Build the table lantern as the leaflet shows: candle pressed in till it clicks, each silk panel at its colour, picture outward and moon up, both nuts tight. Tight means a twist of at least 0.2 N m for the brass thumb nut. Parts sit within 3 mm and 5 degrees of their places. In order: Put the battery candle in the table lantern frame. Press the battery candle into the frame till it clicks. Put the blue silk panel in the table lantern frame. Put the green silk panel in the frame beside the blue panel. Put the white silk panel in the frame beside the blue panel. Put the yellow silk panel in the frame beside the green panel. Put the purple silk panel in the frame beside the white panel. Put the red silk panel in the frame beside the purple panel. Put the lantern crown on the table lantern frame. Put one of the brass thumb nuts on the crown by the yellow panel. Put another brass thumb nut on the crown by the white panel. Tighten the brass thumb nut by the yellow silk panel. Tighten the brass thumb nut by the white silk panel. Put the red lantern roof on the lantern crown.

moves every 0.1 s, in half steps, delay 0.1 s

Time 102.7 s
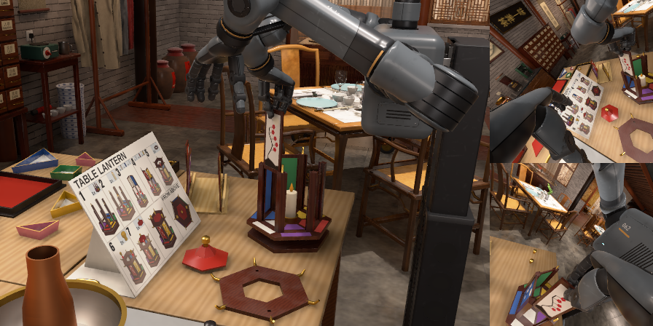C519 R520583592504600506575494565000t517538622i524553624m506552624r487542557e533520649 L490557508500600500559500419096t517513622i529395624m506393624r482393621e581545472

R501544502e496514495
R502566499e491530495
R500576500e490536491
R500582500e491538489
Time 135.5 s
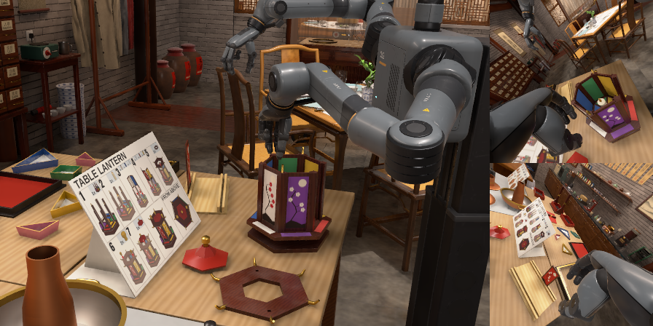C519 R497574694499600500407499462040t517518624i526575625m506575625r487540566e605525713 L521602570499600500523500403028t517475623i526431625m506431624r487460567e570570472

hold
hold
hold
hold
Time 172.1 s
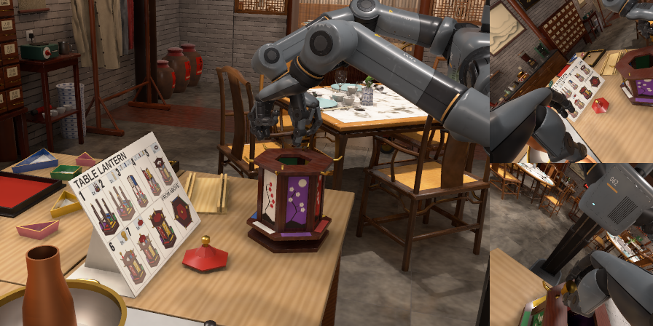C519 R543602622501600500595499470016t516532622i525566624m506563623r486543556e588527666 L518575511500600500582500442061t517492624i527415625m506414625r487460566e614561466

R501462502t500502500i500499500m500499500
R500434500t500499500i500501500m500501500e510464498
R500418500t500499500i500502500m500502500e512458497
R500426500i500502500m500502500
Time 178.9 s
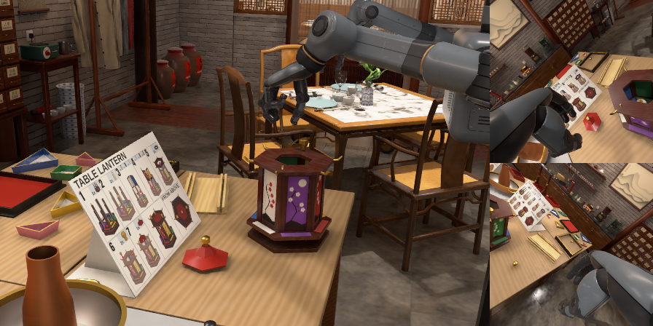C519 R574575722500600500400500491039t517519624i526575625m506575625r487540567e682555713 L524575552501600499589499454034t517477623i526427624m506427624r487459566e601537471

R499500498 L507500577503494501500m500499501e420576532
L510500604502490499500
L515498631500488500500
L519500640499488503500
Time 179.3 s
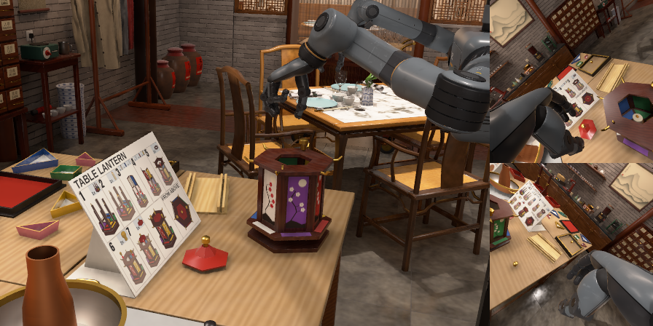C519 R574575721500600500400500491039t517519624i526575625m506575625r487540567e682555713 L526575571501600500592499460040t517482624i526425625m506425625r487460567e580553483

L520498637501488502500
L519498635501486502500
L519500634500486500500
L519500634500488500500
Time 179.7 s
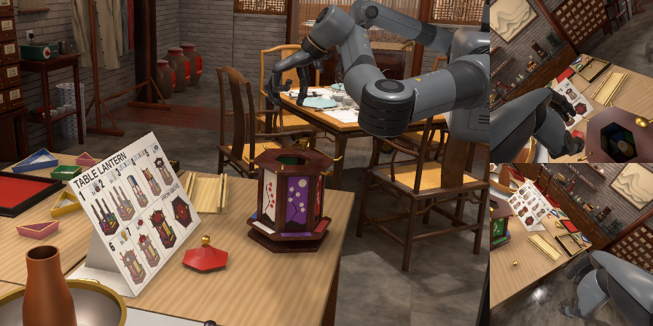C519 R574575722500600500400500491039t517519624i526575625m506575625r487540567e682555713 L530575601500600499595500470040t517482624i526425625m506425625r487460567e560558511

L519500635503488501500
L520500637503488501500e476482637
L520500637500488500500
L519498635500488500500
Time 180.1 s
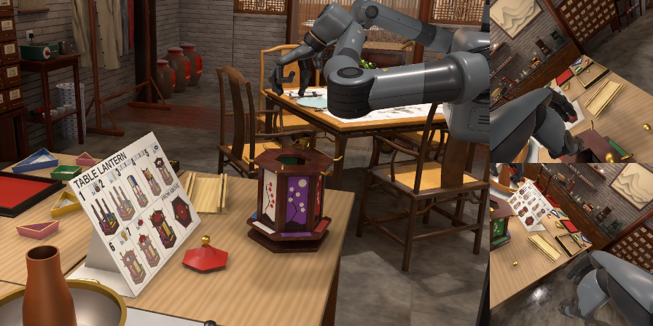C519 R574575722500600500400500491039t517519624i526575625m506575625r487540567e682555713 L534575631500600499598499479040t517482624i526425625m506425625r487460567e555554542

L519510634503488501500
L517534630503488501500e533488621
L515568609503490501500e532478593
L510602578504492498500e526494561
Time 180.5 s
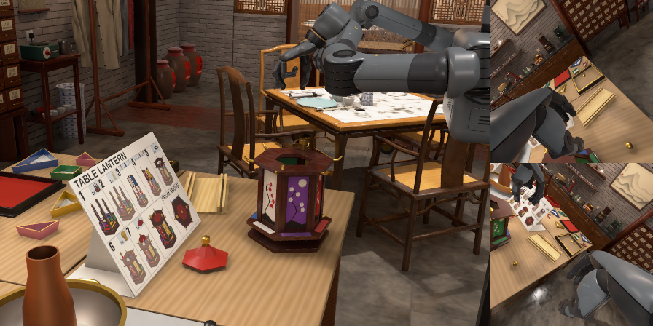C519 R574575722500600500400500491039t517519624i526575625m506575625r487540567e682555713 L538580659500600498599500488041t517482624i526425625m506425625r487460567e560550568

L503626542504496498500e519530533
L499636513e512558508
L497640499e510564498
L498640494e512562497
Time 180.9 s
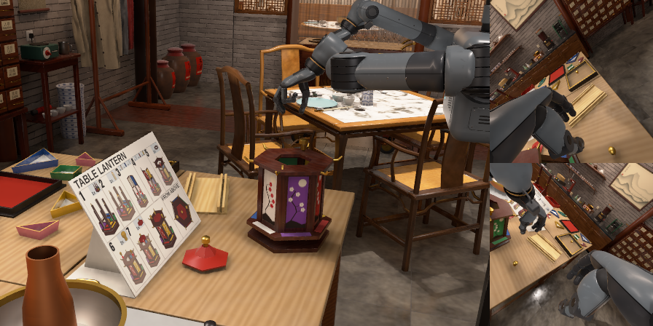C519 R574575722500600500400500491039t517519624i526575625m506575625r487540567e682555713 L539606667500600499600500491041t517482624i526425625m506425625r487460567e564559573

L501640497e518560501
L500640500e525562507
L499638498e532560512
L501634497e535550520
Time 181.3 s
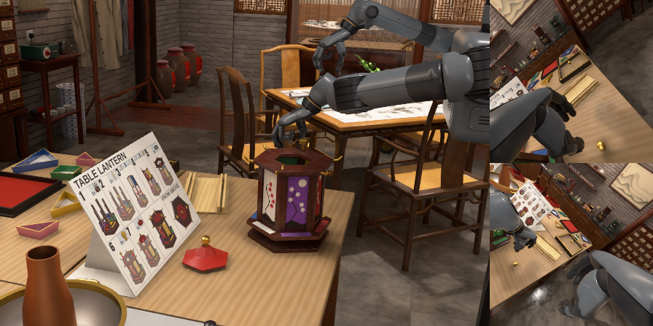C519 R574575722500600500400500491039t517519624i526575625m506575625r487540567e682555713 L538636668500600499600500490041t517482624i526425625m506425625r487460567e570571576

L500614496e532532523
L500580496502498499500e525524517
L498546496
L501520497
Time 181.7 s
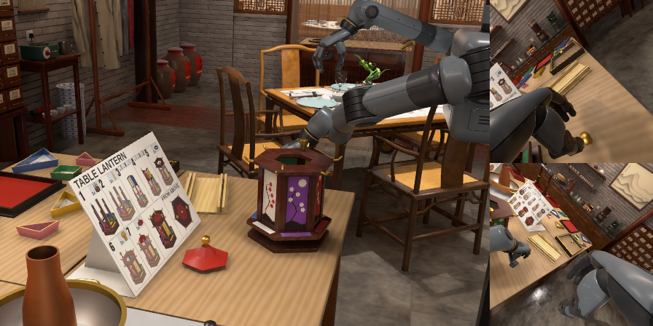C519 R574575722500600500400500491039t517519624i526575625m506575625r487540567e682556713 L539657667500600499600500491041t517482624i526425625m506425625r487460567e575577580

hold
hold
hold
L502516495t500497500i500502500m500502500
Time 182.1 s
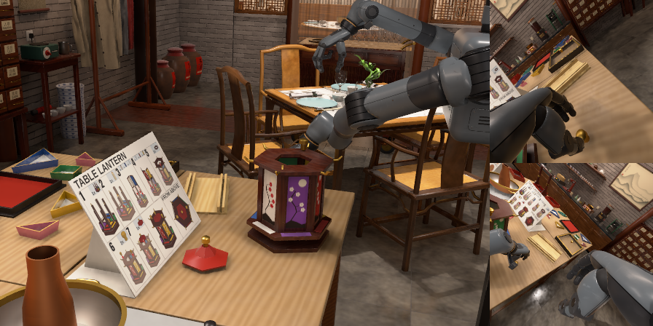C519 R574575722500600500400500491039t517519624i526575625m506575625r487540567e682555713 L538658667500600500600500491041t517482624i526425625m506425625r487460567e576577580

L504532489t500491499i500504499m500504499r500500498
L504540489t500496500i500502500m500502500r500500499
L501540493t500501500r500500501
L500534496m500499500r500500501
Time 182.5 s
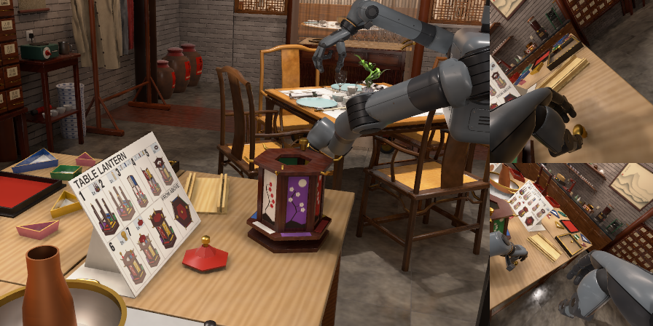C519 R574575722500600500400500491039t517519624i526575625m506575625r487540567e682555713 L539665665500600500600500491032t517476623i526428624m506428624r487460566e578581580

R500500500 L502522499
L500510500
hold
hold
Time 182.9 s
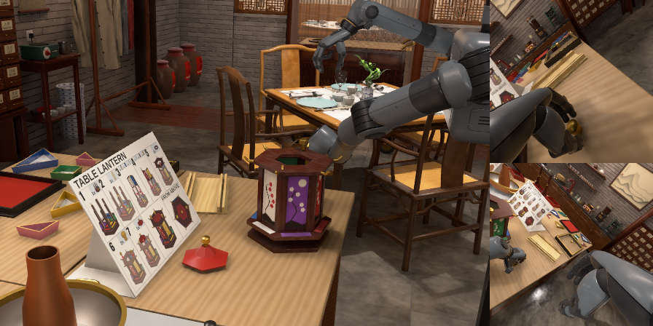C519 R574575722500600500400500491039t517519624i526575625m506575625r487540567e682555713 L539669665500600500600500491036t517479624i526427625m506427624r487460567e581583581

hold
Lt500494500i499506500m500505500
Lt500489500i499511500m500511500
Lt500494500i499505500m500506500
Lt501491498i500504499m500503499r500500499
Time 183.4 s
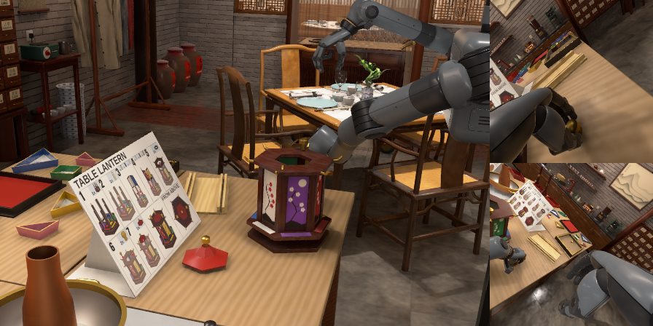C519 R574575722500600500400500491039t517519624i526575625m506575625r487540567e682555713 L539669665500600500600500491022t517473624i525434625m506435624r487460567e581583581

Lt502477492i499511496m500508496r500500497
Lt504465485i498519493m500515493
Lt504466484i498520492m500515493r500500497
L501500497501502502500t505469487i498521493m500515494r500500497
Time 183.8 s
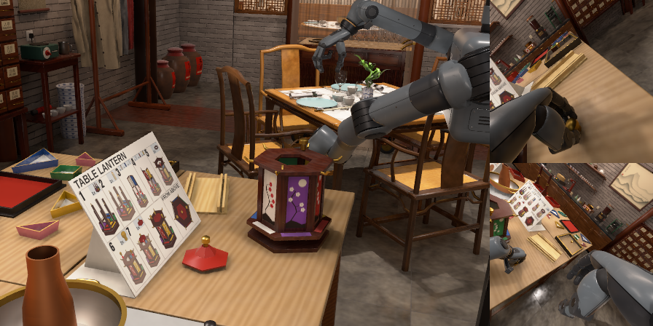C519 R574575722500600500400500491039t517519624i526575625m506575625r487540567e682555713 L539669665500600500600500491016t516468622i525434625m506436623r487460564e581583581

L501490497t504476491i499517495m500511496r500500497
L500468500t504477492i499516495r500500497
L498436501m500510496r500500497e462462484
L500400500t504478492i499515495e448446477
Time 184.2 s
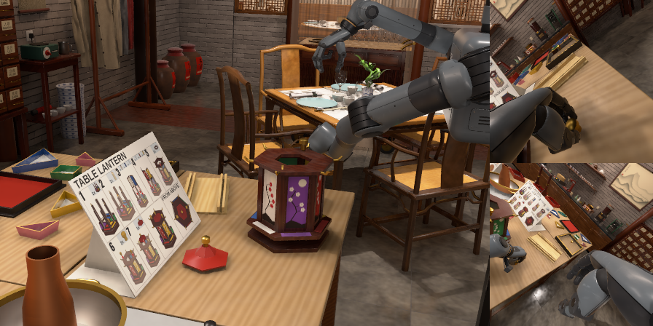C519 R574575722500600500400500491039t517519624i526575625m506575625r487540567e682555713 L539662665499600500600501490017t516469623i525435625m506437623r487460560e576579578

L499374498t505475490i499516494r500499498e447438473
L499364498t505473489i499518494m500512495e454438474
L500360500t505470487i498519493m500513494r500499499e462432482
L500362500t505469487r500499499
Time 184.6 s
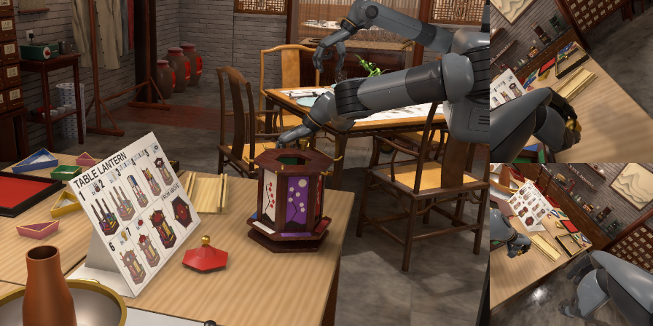C519 R574575722500600500400500491039t517519624i526575625m506575625r487540567e682555713 L539634665499600501600501490017t516469623i525435625m506437623r487459558e566566572

L498362490m500513494r500499499
L494364470r500499499e469440459
L490380437497502499500e463444431
L485410400497504499500t505470487e461460401
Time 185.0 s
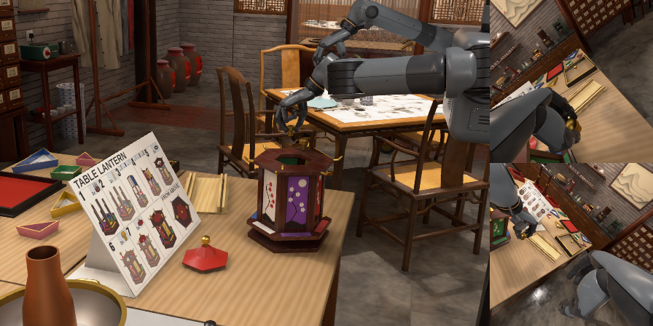C519 R574575722500600500400500491039t517519624i526575625m506575625r487540567e682555713 L538606659499600500599501490016t516469623i525435625m506437623r486457556e559553563

L480444374499504498500e467474373
L477476362499504498500t505471488m500512495e479486361
L478496359497504499500e494496361
L479500361497504499500e510494356
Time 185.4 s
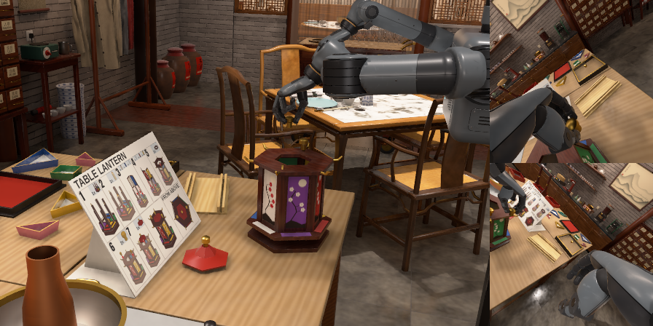C519 R574575722500600500400500491039t517519624i526575625m506575625r487540567e682555713 L534599630499600501599501487017t516469623i525435625m506437623r486457556e554550534

L480500363499504498500e524488359
L479502361499504498500e538482361
L480502363
L479500365498504501500
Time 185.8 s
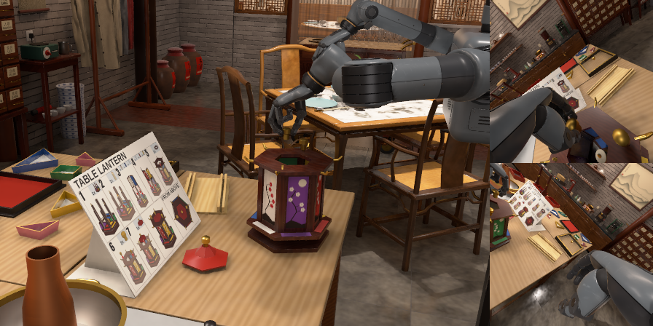C519 R574575722500600500400500491039t517519624i526575625m506575625r487540567e682555713 L529599601500600501599501484017t516469623i525435625m506437623r486457556e562547505

L484502387
L490506422499502498500
L492510457
L495512485t505472489i498518494
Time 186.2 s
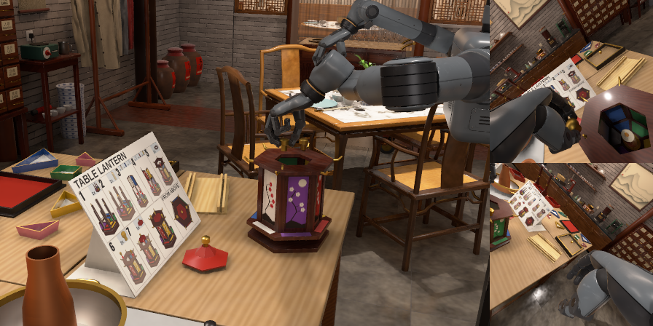C519 R574575721500600500400500491039t517519624i526575625m506575625r487540567e682555713 L527600583500600501598501482017t516469623i525435625m506437623r486457556e574543489

L497508499
hold
hold
hold
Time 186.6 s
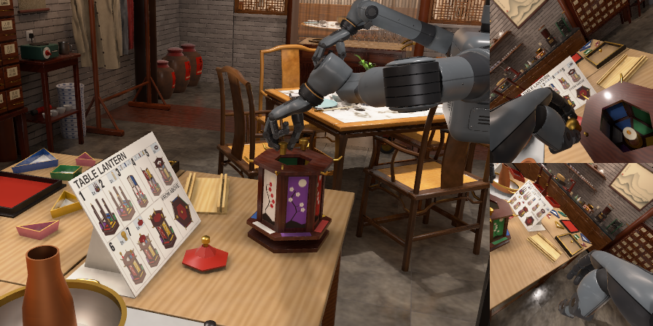C519 R574575722500600500400500491039t517519624i526575625m506575625r487540567e682555713 L526602583500600500598500482017t517469623i525435625m506437623r486457556e574544489

L502500499
hold
L501504502
L502506499t505473489m500511495
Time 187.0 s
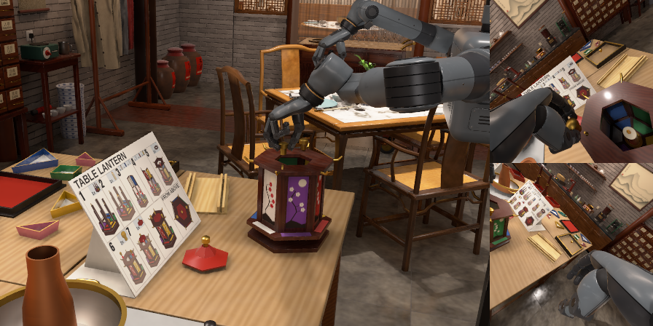C519 R574575722500600500400500491039t517519624i526575625m506575625r487540567e682555713 L527602583500600500598500482017t517469623i525435625m506437623r486457556e574544489

L502508499
L502510499
L502510499503500501500
L502510499
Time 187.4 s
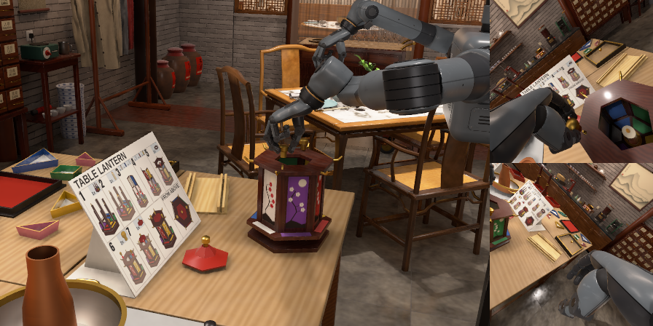C519 R574575722500600500400500491039t517519624i526575625m506575625r487540567e682555713 L527604582500600501598500482017t517469623i525435625m506437623r486457556e574545489

L502510499
L502512499
L502512499
L502510499
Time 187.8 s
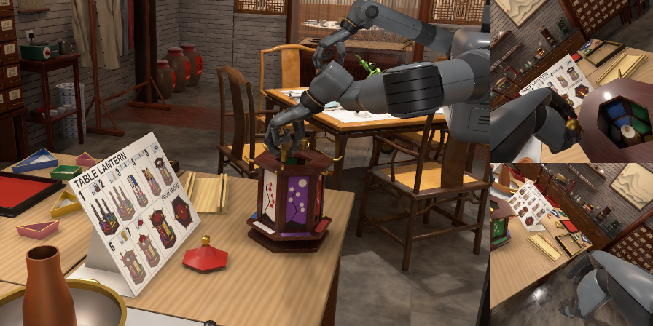C519 R574575722500600500400500491039t517519624i526575625m506575625r487540567e682555713 L527607582499600501598501482017t517469623i525435625m506437623r486457556e574546488

L500510500e499498503
L500510500
L500508500
L502510499
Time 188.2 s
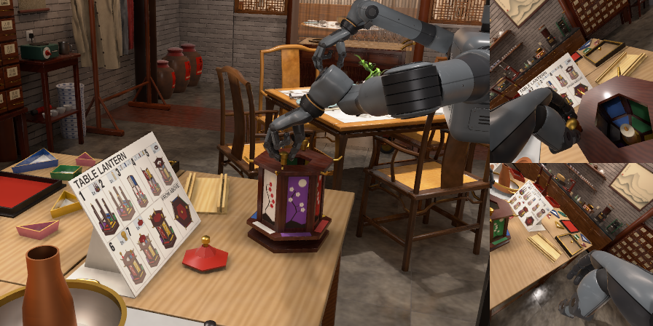C519 R574575722500600500400500491039t517519624i526575625m506575625r487540567e682555713 L527609582499600501598501482017t517469623i525435625m506437623r486457556e574546489

L500512500
L500500500
hold
hold
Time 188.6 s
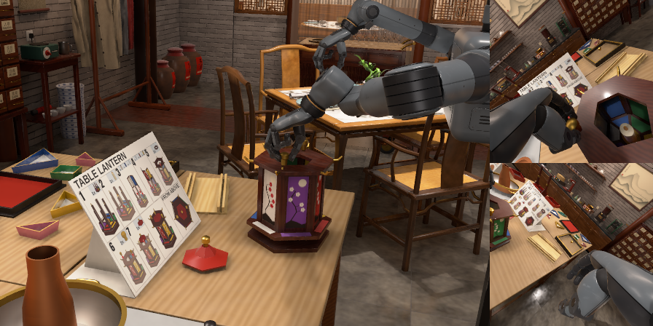C519 R574575722500600500400500491039t517519624i526575625m506575625r487540567e682555713 L527609582499600501598501482017t517469623i525435625m506437623r486457556e574547489

hold
hold
hold
hold
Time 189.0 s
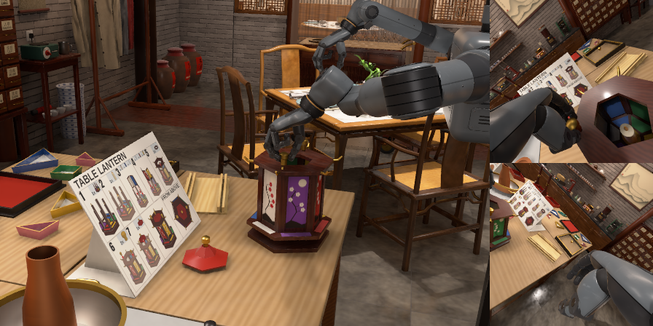C519 R574575722500600500400500491039t517519624i526575625m506575625r487540567e682555713 L527609583499600501598501482017t517469623i525435625m506437623r486457556e574547489

L499498498502500499500
L497498499
L498500501
L498504501
L500506500
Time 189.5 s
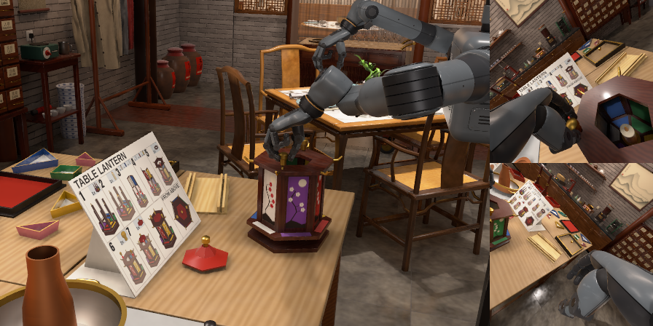C519 R574575722500600500400500491039t517519624i526575625m506575625r487540567e682555713 L527609582500600502598501482017t517469623i525435625m506437623r486457556e574547488

L500508500
L500508500
L500508500
L500506500
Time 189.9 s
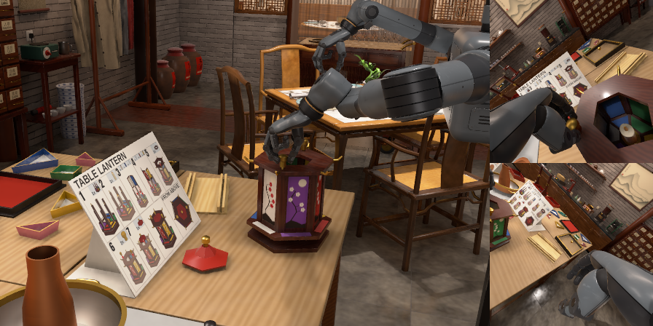C519 R574575722500600500400500491039t517519624i526575625m506575625r487540567e682555713 L527611582500600502598501482017t517469623i525435625m506437623r486457556e574548489

L500504500t503472489i498519493
hold
hold
R492500482500486500500
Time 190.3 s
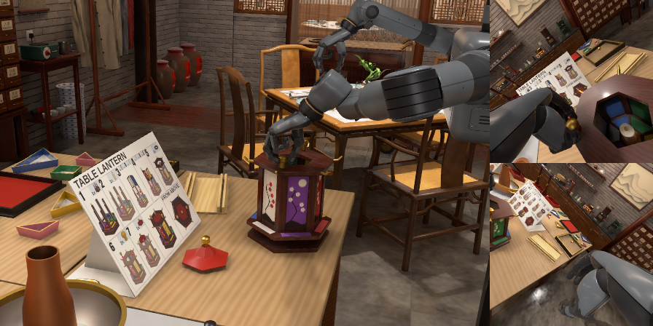C519 R574575722500600500400500491039t517519624i526575625m506575625r487540567e682555713 L527611583499600502598501482017t517469623i525435625m506437623r486457556e574548489

R486500458500468500500
R474500426500442500500
R466500401500422500500
R465498400498420501500e440452513
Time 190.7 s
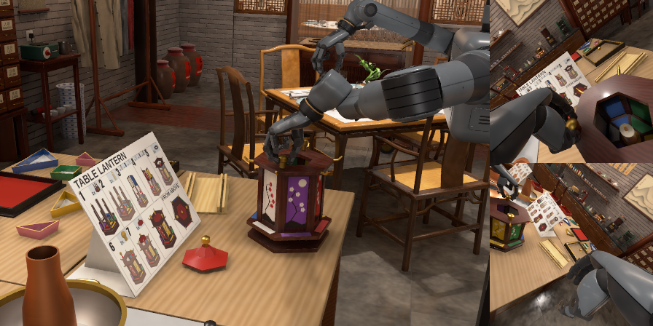C519 R571575710500600501408500461039t517519624i526575625m506575625r487540567e675551715 L527611583499600502598501482017t516469623i525435625m506437623r486457556e574548489

R471498408498428501500e439460511
R473500413498432501500e423508509
R467500403498424501500e389552507
R461502390498414501500
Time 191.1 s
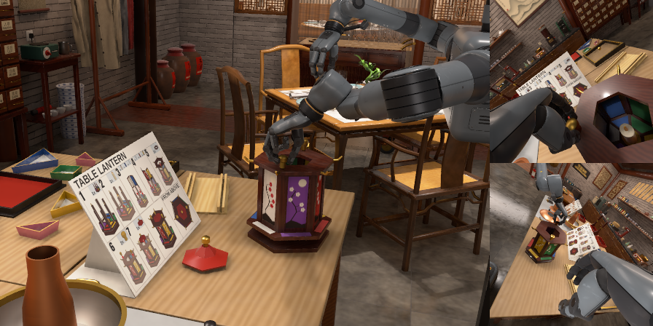C519 R565575690500600501442501419039t517519624i526575625m506575625r487540567e658551717 L527611583499600502598501482017t516469623i525435625m506437623r486457556e573548489

R460508382500408500500 L500504500
R460518378500406500500
R459534376500404500500
R459548376498404501500e366508438 Lt505472488m500510496
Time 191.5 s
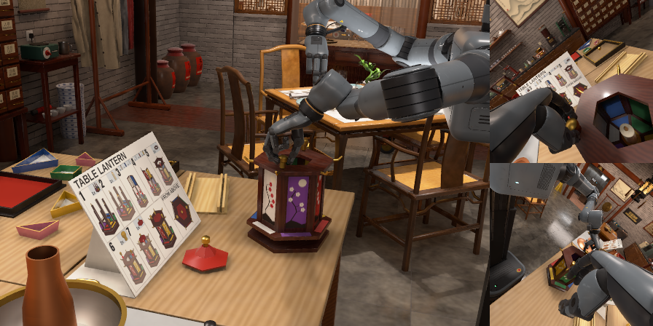C519 R557578665500600500507500400039t517519624i526575625m506575625r487540567e626562709 L527611583499600502598501482017t516469623i525435625m506437623r486457556e574548489

R461558375498404501500e377474433
R462560377500404500500e383454422
R462562381500406500500e387444405
R464558387500412500500e398448390
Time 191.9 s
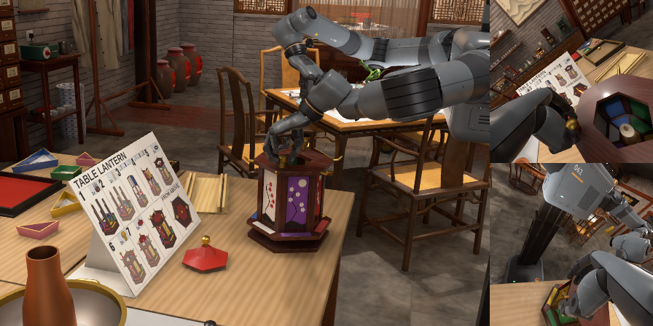C519 R548590639501600500571500430039t517519624i526575625m506575625r487540567e600554691 L527611583499600502598501482017t516469623i525435625m506437623r486457556e574548489

R473544412501432502500e428458405
R482530443499454503500e457474431 Lt505471488m500511496
R491516475499476503500e480488465
Re496496491
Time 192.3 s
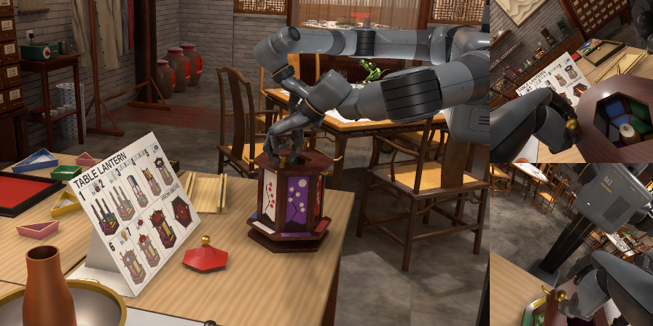C519 R543599622501600500595499468039t517519624i526575625m506575625r487540567e589548675 L527611582499600502598501482016t517469623i525435625m506437623r486457556e574548489

R500500500
R500500500
hold
hold
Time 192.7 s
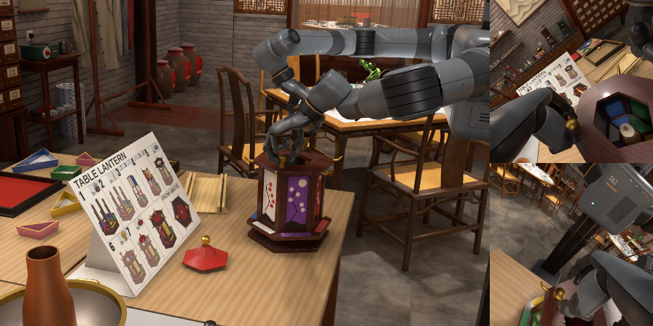C519 R543599622500600500595500469039t517519624i526575625m506575625r487540567e589548675 L527611582499600502598501482016t517469623i525435625m506437623r486457556e574547489

R498500501
hold
R498500501
Lt505472489m500510496
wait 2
R503514501t500503500i500498500m500498500e501498502
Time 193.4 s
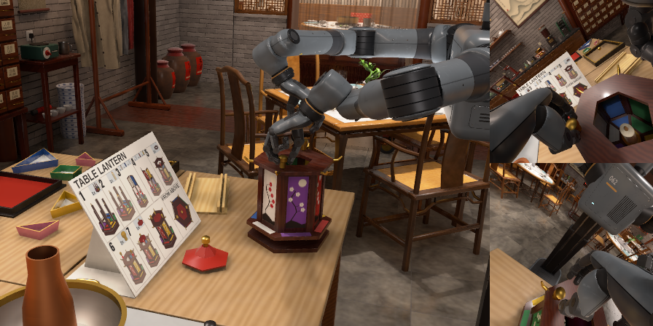C519 R543599622500600500595500469039t517519624i526575625m506575625r487540567e589548675 L527611582499600502598501482017t517469623i525435625m506437623r486457556e574547489

R505530502499500498500t500507499i500496499m500497499r500500499e502490504
R506540504t500501500i500498500m500499500r500501500
R503538503r500500501
R503530501r500500501
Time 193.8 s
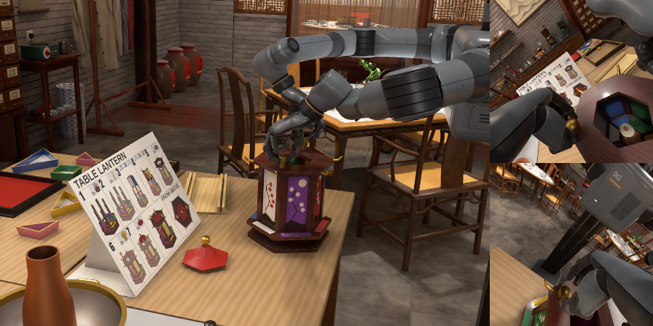C519 R544607622501600500595499469034t517522624i526573625m506573625r487541567e590549675 L527611582499600502598501482017t517469623i525435625m506437623r486457556e574547489

R500522500
R500512500
hold
hold
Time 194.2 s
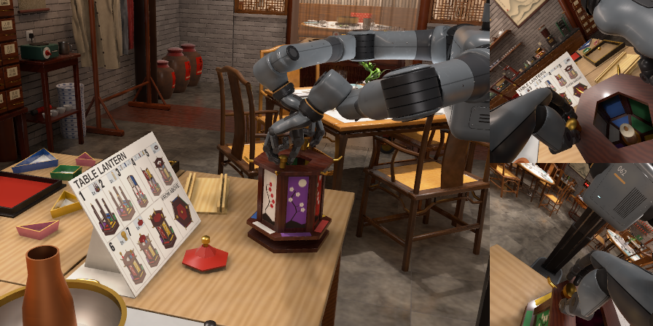C519 R544610622501600500595499469036t517521624i526573625m506573625r487540567e590550675 L527611582499600502598501482017t517469623i525435625m506437623r486457556e574547489

L500500500500500500500
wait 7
Rt500502500i500499500m500499500
R500500500500504500500t500506500i499494500m500495500 L500502500500504500500t504478492i499515494m500507497
R500500500500508500500m500495500 L500504500500508500500t504482494i499513495m500505498
R499500498498510501500t500506500i499494500m500494500 L498506501499510498500t503485496i499511496m500504499
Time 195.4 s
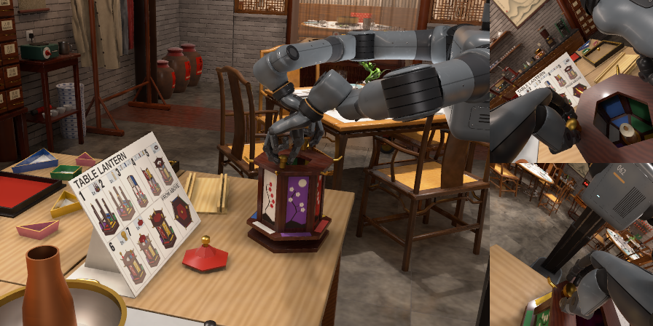C519 R544610622501600500594500466027t517525624i525568625m506569625r487540567e590550676 L527611582499600502598501479017t517469623i525435624m506437623r486457556e574547488

R499500498498516501500t500505500i500495500m500494500 L498504501501518497500t502487496m500503499
R500502500500550500500t500504499i500497499m500498499r500500499 L498506501501550497500t502485495i499513496
R500502500500582500500t501514496i500494498m500495498r500500497e538498562 L498506501500582500500t502482495m500505499
R501500502500590500500t502522492i499490496m500492496 L500506500500590500500t503477493i499515495m500506498e521460482
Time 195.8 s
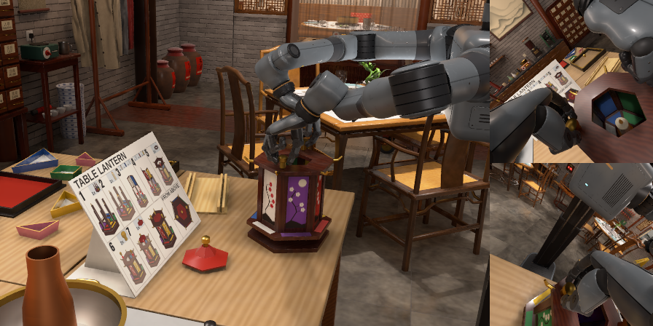C519 R544610622500600500577500436019t516528624i525565624m506564624r487540566e594550683 L526611582501600502585500447018t518470623i525435624m506438623r486457556e578543485

R503500501500584500500t503523492i499489497r500500497 L501506502502586499500t503474491i499517494m500508497e506446499
R502500499497578499500r500500497 L498506501502578499500t503475491e493444514
R502498499497572499500t505524491i499487496m500491496r500500497 L497506499502570499500t504476492i499516495m500507498
R502500499498568501500t505523492m500491497r500500497 L497506499502566499500t503477492
